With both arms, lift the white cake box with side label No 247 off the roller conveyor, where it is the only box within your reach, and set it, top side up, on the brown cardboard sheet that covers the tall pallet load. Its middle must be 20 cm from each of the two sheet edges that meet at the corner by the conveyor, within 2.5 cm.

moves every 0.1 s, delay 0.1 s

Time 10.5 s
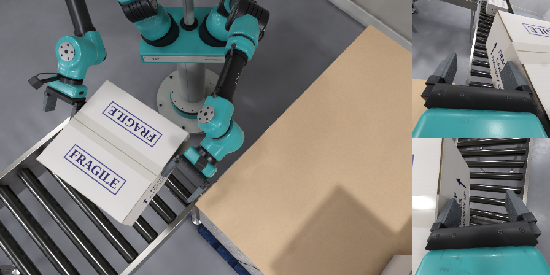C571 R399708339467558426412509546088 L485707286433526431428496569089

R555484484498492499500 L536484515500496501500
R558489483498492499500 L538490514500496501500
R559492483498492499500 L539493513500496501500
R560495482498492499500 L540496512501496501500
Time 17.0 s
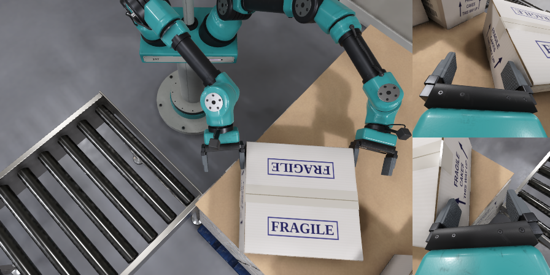C571 R518712302510557418401509494091 L619712298475526407403496524091

hold
R507501499 L491500497
R504501499 L494500497
R500501500 L499500497
R494500502 L505499497
R489498505 L511497500
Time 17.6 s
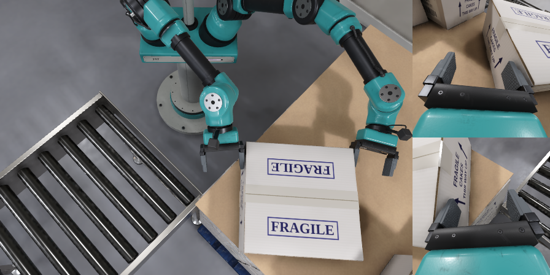C571 R518712303510557418401510495094 L620712298474526407404495526094

R486491513 L514492510
R489484522 L515484520
R492476531 L513475529
R495471536 L513472535
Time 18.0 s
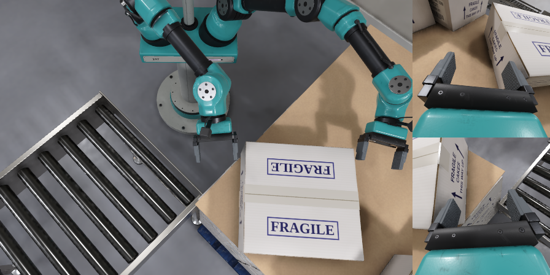C571 R513708310510556418401510495094 L625707304474526407404495526094

R496467538 L511468538
R499469536 L508469536
R500472532 L506471532
R502477526 L504477526
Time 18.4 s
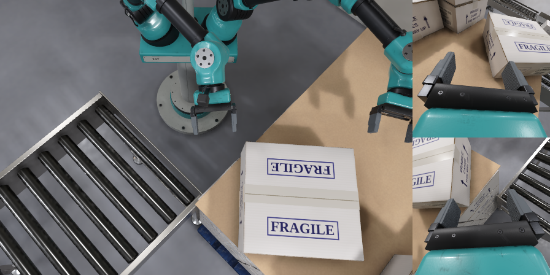C571 R511694326510556418401510495094 L630693320474525407404496526094

R501484518 L502484517
R501490511 L501491510
R500496504 L500496504
hold
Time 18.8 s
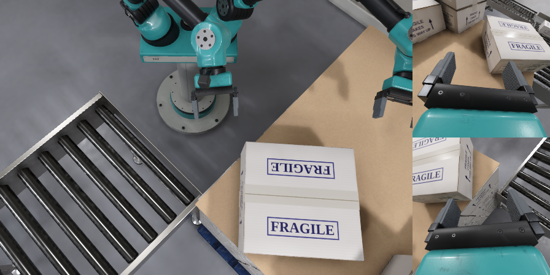C571 R512688333510556418401510495094 L631687326474526407404495526094

hold
hold
R500500500
hold
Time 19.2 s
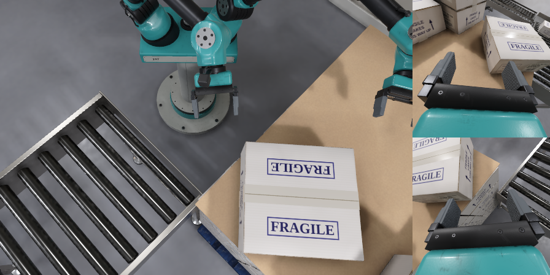C571 R512688333509557418401510495094 L631687326474526407404495526094

hold
hold
hold
hold
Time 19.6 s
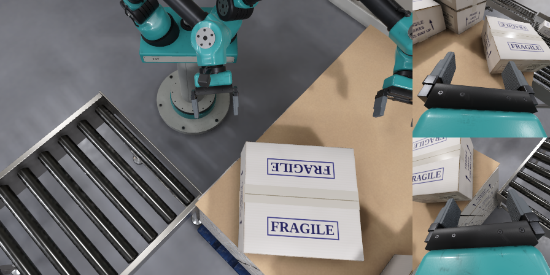C571 R512687333510557418401510495094 L631687326474526407404495526094

done
